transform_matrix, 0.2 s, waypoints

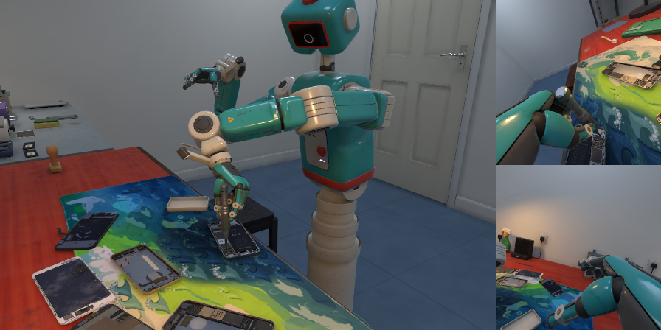R 355 -128 997, 45 66 -60, 88 -21 43, 63, tips 10 -8 81, 14 69 82, 3 70 83, -8 70 80, -19 69 68. L 482 222 830, 35 24 -91, 47 -88 -5, 5, tips 10 -19 82, 10 -39 83, 4 -30 43, -6 -28 37, -14 -27 35. Camera 745 728 1108, -49 -81 -31, -85 52 -1
right matrix: -0.159 0.877 0.453 0.355 0.722 -0.210 0.660 -0.128 0.674 0.432 -0.600 0.997; gripper: 0.063; thumb: 0.010 -0.008 0.081; index: 0.014 0.069 0.082; middle: 0.003 0.070 0.083; ring: -0.008 0.070 0.080; little: -0.019 0.069 0.068
left matrix: 0.810 0.472 0.348 0.482 0.411 -0.880 0.236 0.222 0.418 -0.048 -0.907 0.830; gripper: 0.005; thumb: 0.010 -0.019 0.082; index: 0.010 -0.039 0.083; middle: 0.004 -0.030 0.043; ring: -0.006 -0.028 0.037; little: -0.014 -0.027 0.035

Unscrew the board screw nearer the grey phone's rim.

right matrix: -0.160 0.877 0.454 0.355 0.723 -0.209 0.659 -0.128 0.673 0.433 -0.600 0.997
left matrix: 0.811 0.469 0.350 0.481 0.408 -0.882 0.235 0.223 0.419 -0.048 -0.907 0.831; gripper: 0.000; thumb: 0.010 -0.028 0.079; index: 0.012 -0.029 0.080
